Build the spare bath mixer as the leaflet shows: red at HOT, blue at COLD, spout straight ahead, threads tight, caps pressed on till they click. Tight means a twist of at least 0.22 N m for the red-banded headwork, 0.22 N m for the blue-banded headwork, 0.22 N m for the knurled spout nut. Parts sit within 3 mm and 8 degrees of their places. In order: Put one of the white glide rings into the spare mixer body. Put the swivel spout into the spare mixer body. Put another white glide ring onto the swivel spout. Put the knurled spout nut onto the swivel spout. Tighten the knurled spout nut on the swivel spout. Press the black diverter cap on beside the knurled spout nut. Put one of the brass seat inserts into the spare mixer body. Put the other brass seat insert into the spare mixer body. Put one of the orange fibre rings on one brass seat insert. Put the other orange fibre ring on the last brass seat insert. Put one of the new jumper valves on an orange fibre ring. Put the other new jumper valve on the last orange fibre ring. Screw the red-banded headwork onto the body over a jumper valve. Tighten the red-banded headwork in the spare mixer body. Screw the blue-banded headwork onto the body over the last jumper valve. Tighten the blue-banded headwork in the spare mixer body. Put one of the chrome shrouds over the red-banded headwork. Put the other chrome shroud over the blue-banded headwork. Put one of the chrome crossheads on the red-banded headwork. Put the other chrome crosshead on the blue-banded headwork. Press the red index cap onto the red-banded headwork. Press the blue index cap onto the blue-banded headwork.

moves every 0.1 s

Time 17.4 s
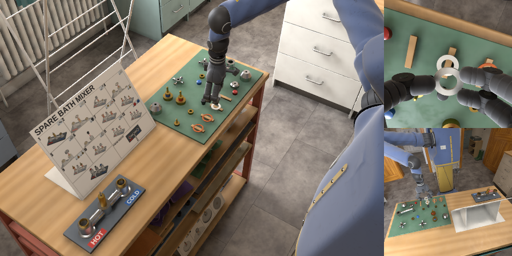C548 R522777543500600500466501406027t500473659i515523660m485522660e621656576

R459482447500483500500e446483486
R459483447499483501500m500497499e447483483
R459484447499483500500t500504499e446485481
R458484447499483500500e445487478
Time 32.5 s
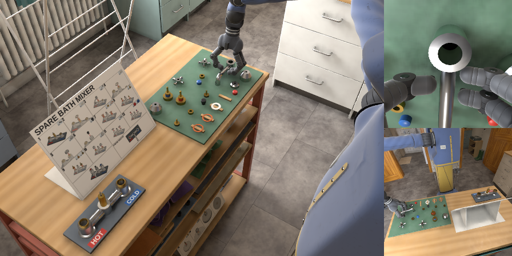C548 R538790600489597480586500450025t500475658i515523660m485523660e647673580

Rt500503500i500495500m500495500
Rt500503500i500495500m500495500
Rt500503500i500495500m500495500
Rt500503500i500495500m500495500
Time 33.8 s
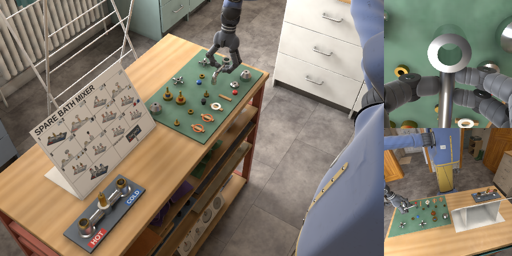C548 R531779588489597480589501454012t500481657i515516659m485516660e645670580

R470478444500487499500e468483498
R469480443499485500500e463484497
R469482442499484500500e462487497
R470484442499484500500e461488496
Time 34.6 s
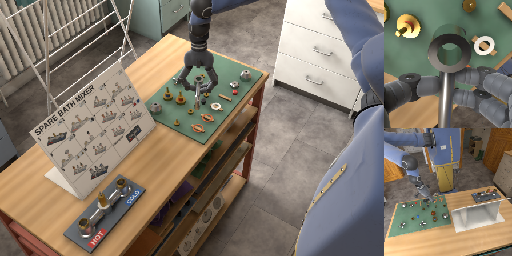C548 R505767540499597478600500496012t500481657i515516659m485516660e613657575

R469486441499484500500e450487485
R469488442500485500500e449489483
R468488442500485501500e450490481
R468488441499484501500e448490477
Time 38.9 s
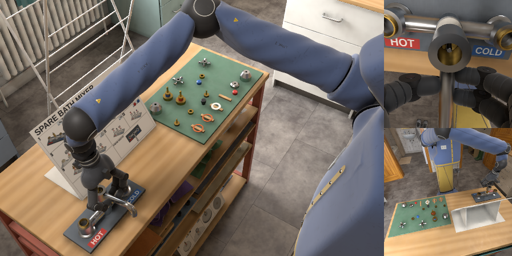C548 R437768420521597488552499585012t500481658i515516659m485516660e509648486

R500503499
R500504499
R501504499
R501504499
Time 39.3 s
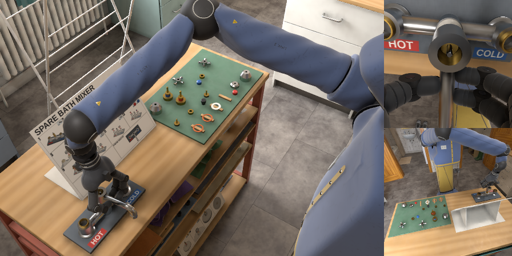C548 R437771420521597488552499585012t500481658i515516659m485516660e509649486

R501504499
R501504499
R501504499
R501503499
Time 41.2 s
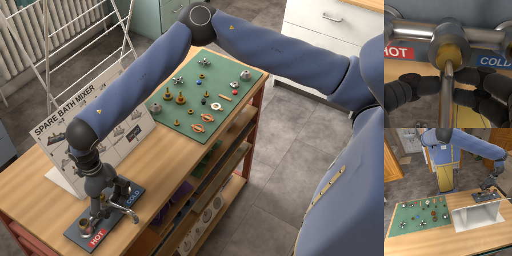C548 R437779420521597488552499585012t500481658i515516659m485516660e507655486

R501498499t500499500i500501500m500501500
Rt500498500i500502500m500502500
Rt500497500i500503500m500503500
R501498499t500496500i500504500m500504500
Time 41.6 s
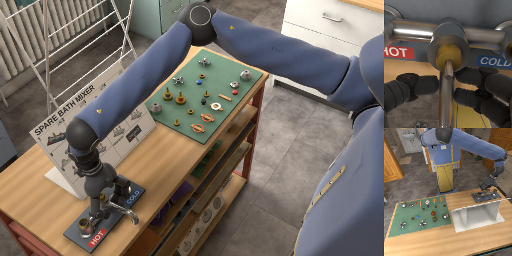C548 R437779420521597488552499585018t500478659i515518660m485518660e507655486

R501495499t500488500i500512500m500512500
R502485501t500490501i500512500m500512500
R504474505t500494501
R512463516501501501500t500499500
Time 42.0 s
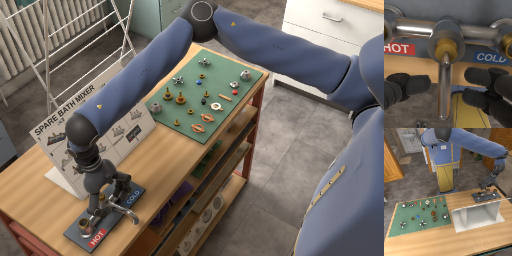C548 R438773421521597488552499585040t500467659i515530660m485530660e509651487

R521458529501502502500m500501500
R531464543501503502500
R536475551501503502500
R538485555502504502500
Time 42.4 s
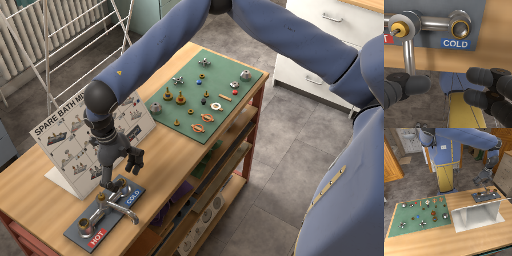C548 R449759437517598489555500583041t500468659i515531660m485531660e522640506

R539492556502504501500e539489552
R540497556502503501500e541491550
R539500555502503502500e542495549
R539503555502503502500e543499547
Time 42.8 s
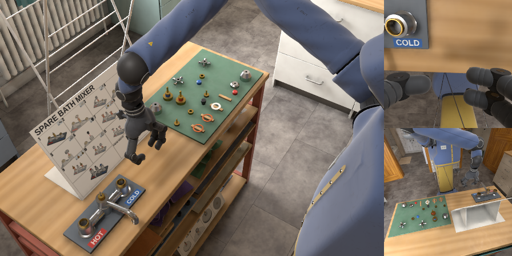C548 R466758461512599491559500580041t500468659i515531660m485531660e540636529

R539505555502504502500e544501544
R539507555502504501500
R539508555502503502500
R539510555503503502500
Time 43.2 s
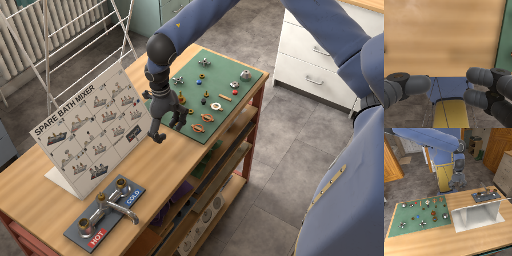C548 R482761485508599492564501577041t500468659i515531660m485531660e561637547

R539511555503503502500e549506534
R538511554503504502500e549507531
R538512553503504502500e551510530
R538515553503503502500e551514528
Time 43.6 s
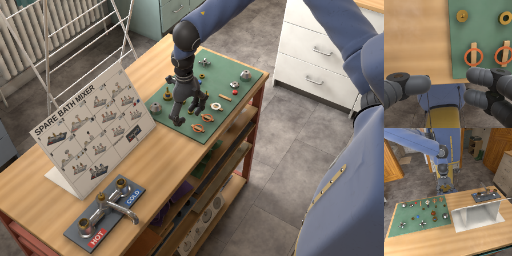C548 R498766508504600495568501574041t500468659i515531660m485531660e583640561

R538516553503503502500e552515526
R537517553503504502500e552517524
R537519552503504502500e551518521
R535523549502503501500e546521518
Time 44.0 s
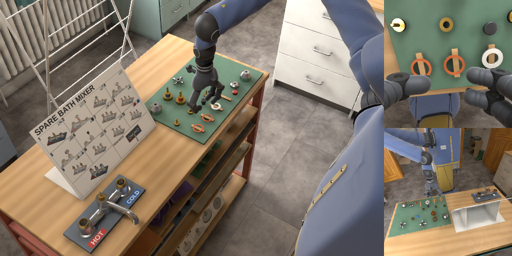C548 R514774531501600498571501570041t500468659i515531660m485531660e606646571

R530524543502502501500e541529517
R521523530e530535515
R513520517
R505511506
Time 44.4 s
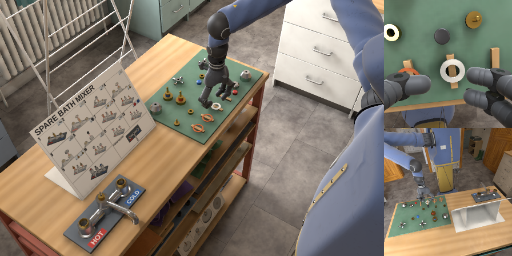C548 R524784545500600499572501569041t500468659i515531660m485531660e619657577

hold
hold
hold
hold
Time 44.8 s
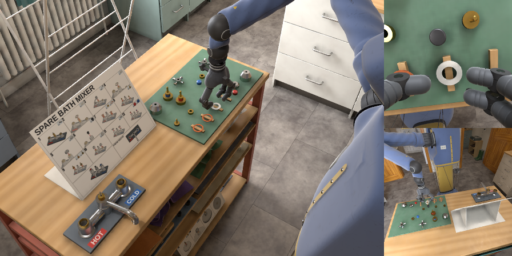C548 R524785546500600500572500569041t500468659i515531660m485531660e619658577

hold
R500498498
hold
hold
hold
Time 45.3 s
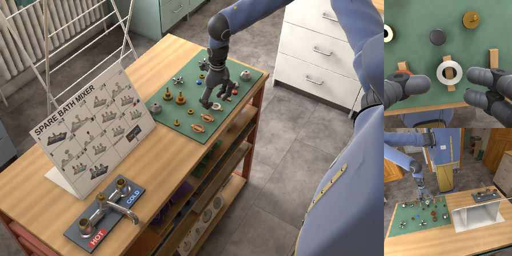C548 R524785545500600500572500569041t500468659i515531660m485531660e619658577

R501506499
R501514499
R501517499
R500514499
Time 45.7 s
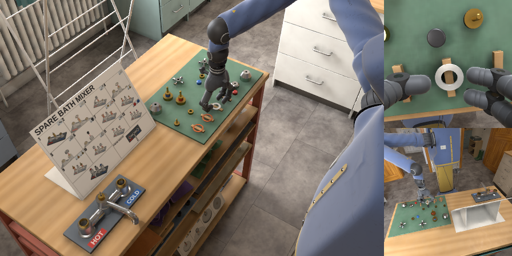C548 R524790546500600500572500569041t500468659i515531660m485531660e618660577

R500507499
hold
hold
R501499499t500505500i500496500m500496500
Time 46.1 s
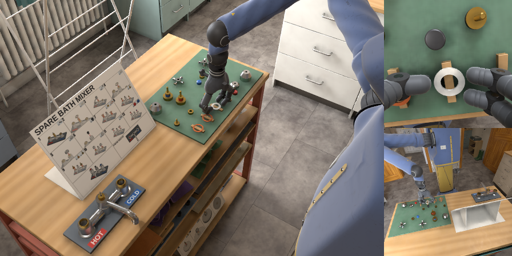C548 R524792546500600500572500569041t500468659i515531660m485531660e617662577

R501500499t500506500i500495500m500495500
Ri500495500m500495500
Rt500503500i500495500m500495500
Ri500495500m500495500
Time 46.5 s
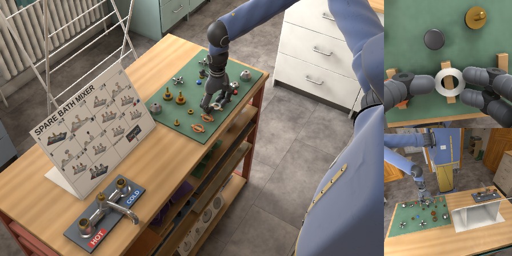C548 R524793546500600500572500569030t500473659i515526660m485526660e617662577

Rt500498500i500500499m500499500
Rt500500498i500500499m500499498
Rt500501498i500500499
Rt500503499i500497500m500498499
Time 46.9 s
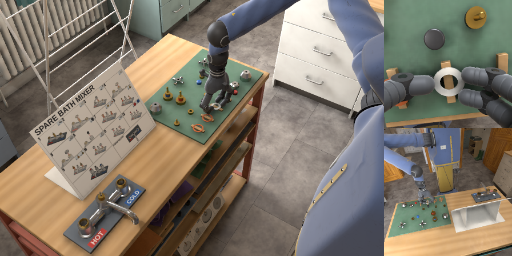C548 R524793546500600500572500569029t500473658i515525659m485524659e617662577

R500497498
R501494498
R501490499t500502500
R500482499m500498500
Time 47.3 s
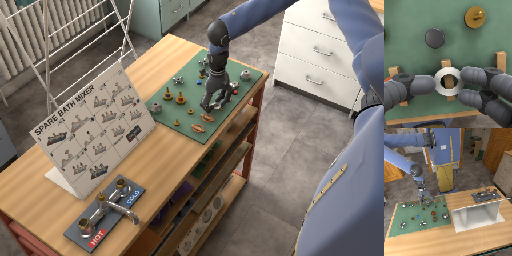C548 R524791546500600500572500569027t500474658i515523660m485523659e618661577

R497473496i500498499e503487498
R490463486t500503499i500497499e492481494
R481457474e481477491
R471460463e468477488
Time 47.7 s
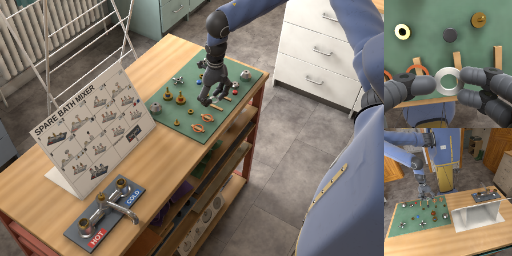C548 R520777541500600500572500569026t500474658i515523660m485523660e615653575

R466467456e458480485
R463474451e452483483
R462479451e451485481
R461482450e450487479
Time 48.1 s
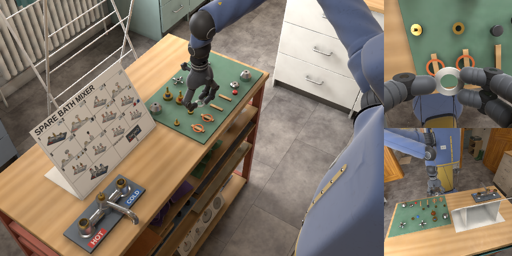C548 R505766522500600500572500569026t500474658i515523660m485523660e596644568

R462484449e450490477
R461486448e450492475
R461488448e450494472
R460489449e451495470
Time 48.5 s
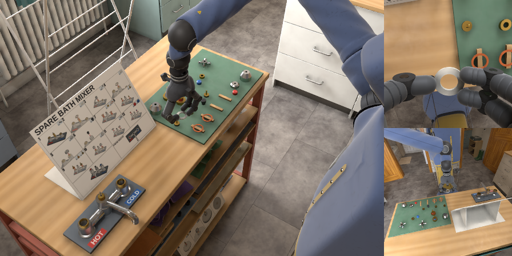C548 R488761501501600500573499569026t500474658i515523660m485523660e573640556

R460490449e452496468
R461492448e454498467
R461494448
R461494448
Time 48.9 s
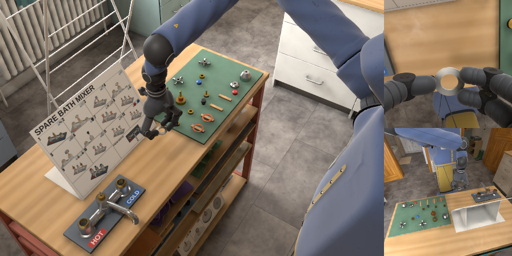C548 R471758480501600500573499569026t500474658i515523660m485523660e553638542

R460495448
R460496448e457502456
R460498447
R460500447
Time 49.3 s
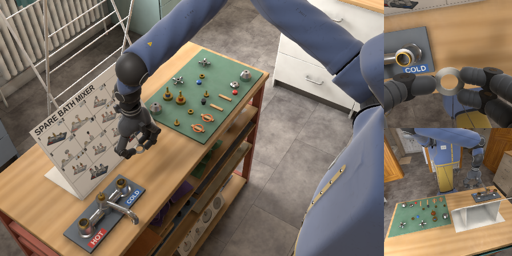C548 R453756458501600500572499569026t500474658i515523660m485523660e534638523

R460502448
R461504449
R462508450
R465515453
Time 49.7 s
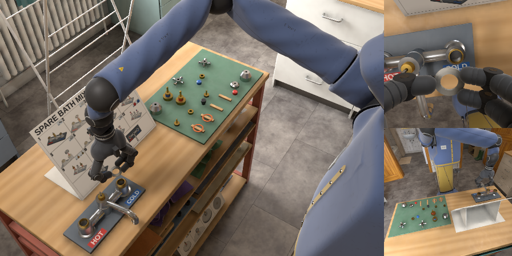C548 R436759437501600499572499569026t500474658i515523660m485523660e518643502

R469521460e473518455
R481523474e482517471
R492521488e490516488
R499512498e496512499
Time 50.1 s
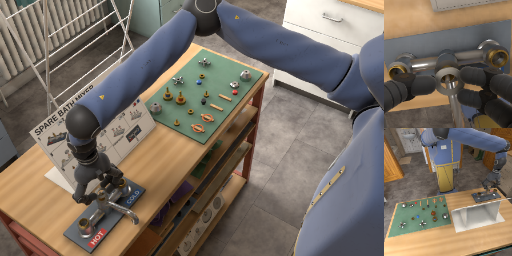C548 R427768425501600500572499569026t500474658i515523660m485523660e510649489

Re499506502
R501499500
hold
Ri500497498m500498500
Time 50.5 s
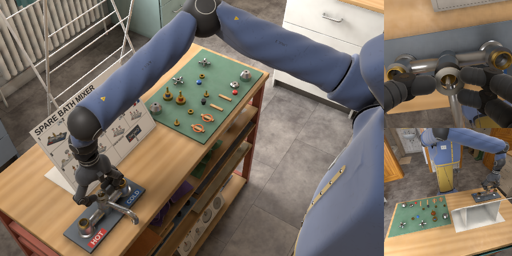C548 R427769425500600499572500569026t500474658i515523660m485523660e510650489

hold
R501499500
hold
hold
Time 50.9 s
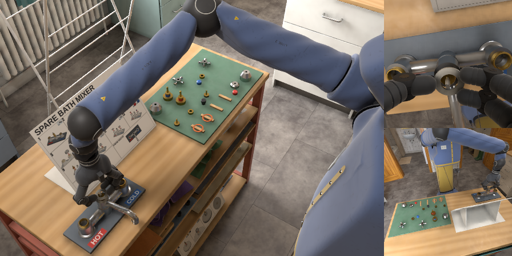C548 R427769426500600499572500569026t500474659i515523659m485522660e510650489

hold
R500499499
R499500499499499500500
R498501499498499499500
R499502499
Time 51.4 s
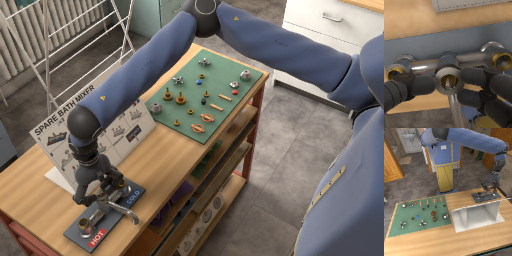C548 R427770426501600498572501569026t500474659i515523659m485522660e510651490

R500503498
R501504498
R501504498
R501504499
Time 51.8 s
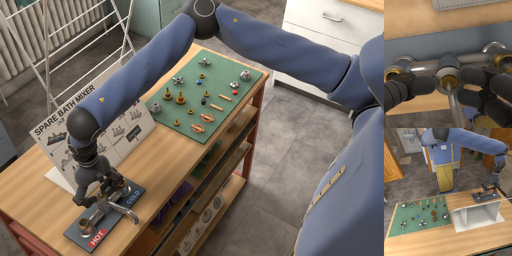C548 R426772425501600498572501569026t500474659i515523659m485522660e510652490

R501504499
R500504499
R500503499
R501502499
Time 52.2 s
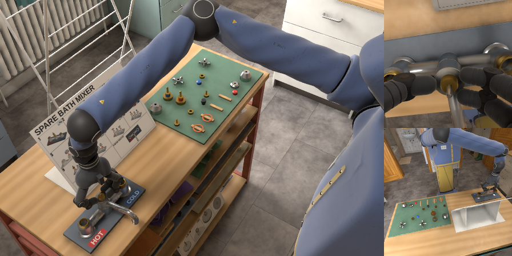C548 R426774425501600498572501570026t500474658i515523659m485522660e509653490

R501501499
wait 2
Rt500501500i500498500m500499501
Rt500500501i500499500m500499500
Rt500498500i500502500m500502500
Rt500497500i500503500m500503500
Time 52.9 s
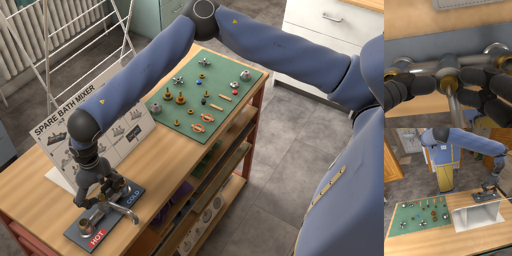C548 R426774425501600498572501570026t500474658i515523659m485522660e509653490

Rt500495500i500505500m500505500
Rt500492500i500510501m500511500
Ri500512501m500512500
Ri500509501m500511501
